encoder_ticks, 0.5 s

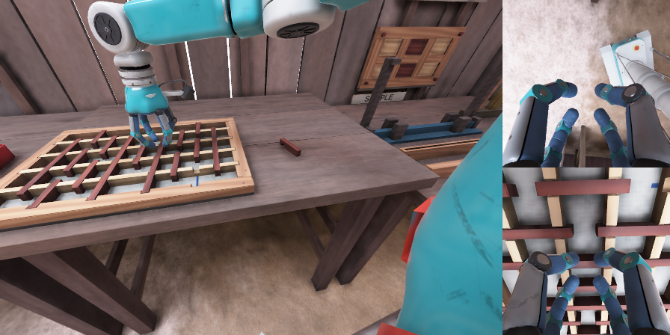R joints 70 26 -65 54 75 -83 -62, 577 -167 58, 0 1 -100, -20 98 1, 28, tips 0 -20 123, 21 0 122, 0 21 122, -21 0 123. L joints 81 79 -73 120 -80 85 -7, 389 303 226, -1 0 -100, 41 -91 0, 31, tips 0 22 123, 22 0 123, 0 -22 123, -22 0 123. Torso joints 491. Base. Head -43 38. Camera 140 -59 278, 58 -54 -61, -68 -73 0
2846,2347,1304,2667,2897,1106,1343,28,0,-20,123,21,0,122,0,21,122,-21,0,123,2965,2945,1221,3416,1133,3018,1964,31,0,22,123,22,0,123,0,-22,123,-22,0,123,491,0,0,2048,1558,2477

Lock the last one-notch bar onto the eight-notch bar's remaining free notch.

2727,2570,1352,2989,2887,1079,1663,31,0,-22,123,22,0,123,0,22,123,-22,0,123,2964,2944,1221,3416,1133,3017,1964,31,0,23,123,23,0,123,0,-22,123,-22,0,123,491,0,0,2048,1558,2477
